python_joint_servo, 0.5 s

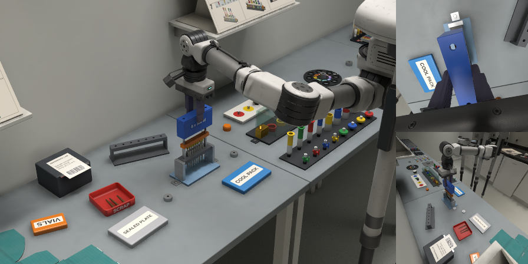R joints -90 101 82 99 -102 -96 -100, 632 326 198, 0 0 -100, 100 0 0, 29. Torso joints 670. Base. Camera -413 1424 1038, 59 -63 -51, -73 -68 0
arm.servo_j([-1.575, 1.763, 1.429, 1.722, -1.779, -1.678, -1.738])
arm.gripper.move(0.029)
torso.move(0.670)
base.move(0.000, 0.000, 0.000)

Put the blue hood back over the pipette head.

arm.servo_j([-1.582, 1.702, 1.495, 1.758, -1.709, -1.618, -1.750])
arm.gripper.move(0.019)
torso.move(0.671)
